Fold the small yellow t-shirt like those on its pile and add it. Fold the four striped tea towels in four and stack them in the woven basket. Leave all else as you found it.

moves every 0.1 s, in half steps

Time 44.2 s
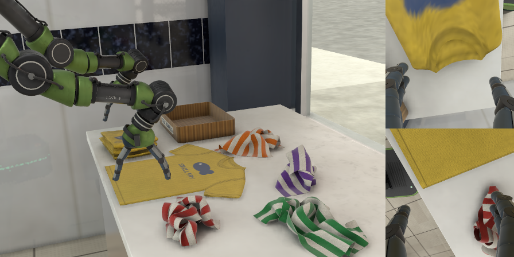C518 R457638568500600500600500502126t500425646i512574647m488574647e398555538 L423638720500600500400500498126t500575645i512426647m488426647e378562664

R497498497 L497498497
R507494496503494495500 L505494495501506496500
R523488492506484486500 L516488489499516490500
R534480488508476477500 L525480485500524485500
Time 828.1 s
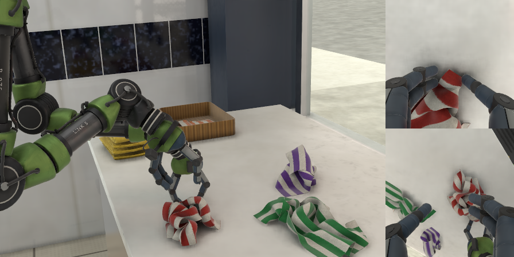C518 R488619512526596509409521535060t500461646i512538647m488538647e403586448 L490659567500600500597500524036t500528645i512474646m488475646e388589570

Lt500496500i500504500m500504500
Lt500496500i500504500m500504500
Lt500496500i500504500m500504500
Lt500496500i500504500m500504500
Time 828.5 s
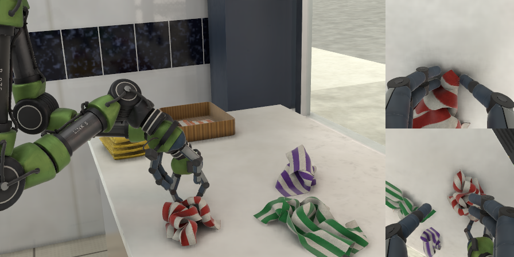C518 R488619512526596509409521535060t500461646i512538647m488538647e403586448 L490659567500600500597500524028t500524645i512478646m488479646e388589570

Lt500496500i500504500m500504500
Lt500496500i500504500m500504500
Lt500496500i500504500m500504500
Lt500496500i500504500m500504500
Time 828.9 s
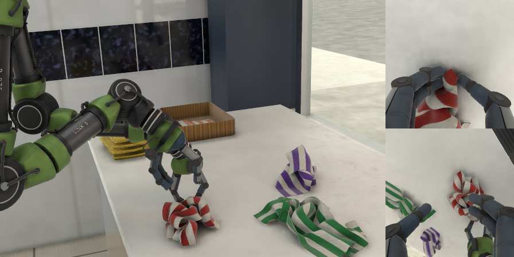C518 R488619512526596509409521535060t500461646i512538647m488538647e403586448 L490659567500600500597500524019t500519645i512483646m488483646e388589570

Lt500496500i500504500m500504500
Lt500496500i500504500m500505500
Lt500496500i500504500m500505500
Lt500496500i500504500m500505500
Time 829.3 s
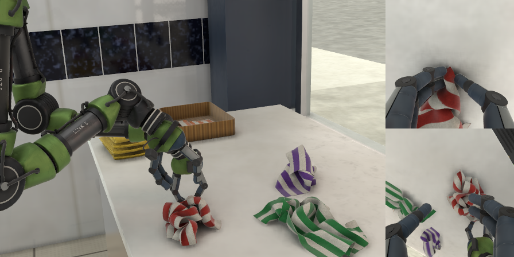C518 R488619512526596509409521535060t500461646i512538647m488538647e403586448 L490659567500600500597500524011t500516645i512487646m488488647e388589570

Lt500496500i500504500m500505500
Lt500496500i500504500m500505500
Lt500496500i500504500m500505500
Lt500495500i500504500m500506500
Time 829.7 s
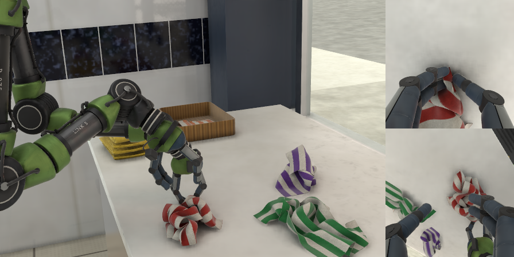C518 R488619511526596509409521535060t500461646i512538647m488538647e403586448 L490659567500600500597500524004t500512645i512491646m488492647e388589570

Lt500495500i500504500m500506499
Lt500495500i500504500m500506499
Lt500494500i500505500m500507499
Li500505500
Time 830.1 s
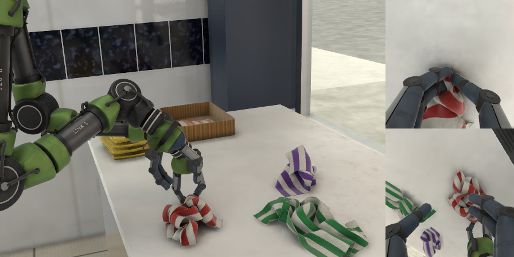C518 R488619512526596509409521535060t500461646i512538647m488538647e403586448 L490659567500600500597500524000t500509647i512495647m488494648e388589570

Lt500499499i500506500
Lt500489495i500508497m500510496
Rt500496500i500504500m500504500 L498498499t500480489i500515492m500517491
R498502499t500490500i500510500m500510500 L498478499t500472484i500519488m500522488
R495504497501502498500 L498454499i500519489
